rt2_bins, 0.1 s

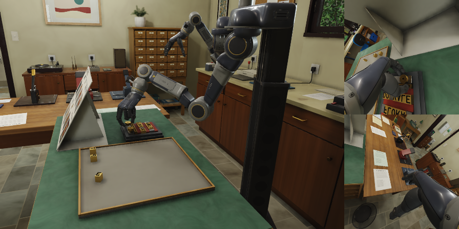R 340 -402 311, 0 0 -100, 97 -26 0, 96, tips 15 -12 123, 21 106 124, 4 106 125, -13 107 122, -28 104 102. L 535 103 49, -4 -5 -100, -66 -75 6, 35, tips 15 -22 124, 24 -72 126, 7 -72 125, -10 -40 66, -22 -39 59. Base. Camera 297 1156 446, 3 -95 -32, -100 -4 2

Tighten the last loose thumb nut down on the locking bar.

0 128 128 128 128 128 128 0 128 128 128 128 128 128 128 128 128 128 128 128 128 128 128 128 128 128 128 128 128 161 128 128 128 128 128 128 128 128 128 128 128 128 128 128 128 128 128 128
